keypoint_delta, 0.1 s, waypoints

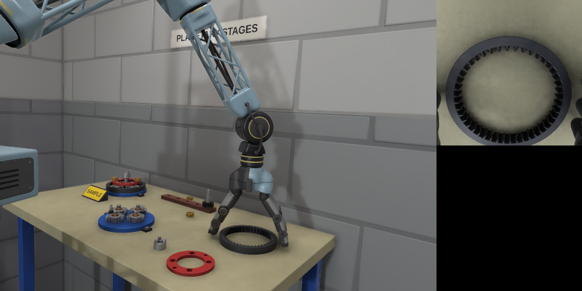R 96 317 827, 1 100 -1, 98 -1 -18, 152, tips 0 -95 175, 30 93 177, 0 93 177, -30 93 177. Base. Camera 348, 1 11 99, 100 -5 0

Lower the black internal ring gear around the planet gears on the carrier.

R499504499502500503501500500t500504501i500495501m500498501r500495501 B500500500
